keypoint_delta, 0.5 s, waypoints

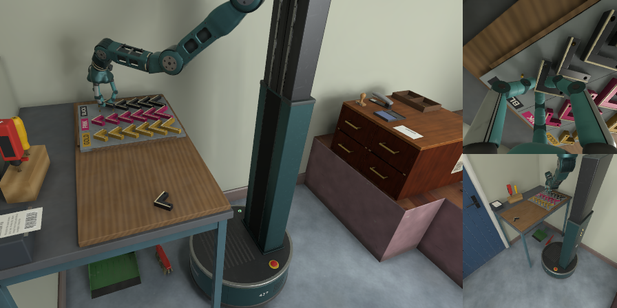R -498 565 1210, 0 100 0, 81 0 -59, 15, tips 0 -16 151, 14 8 152, -13 8 152. Base. Camera 1487, 4 55 84, 100 -6 0

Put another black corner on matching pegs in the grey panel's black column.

R499507499512499492488499510t500518491i476486484m523487485 B500500500
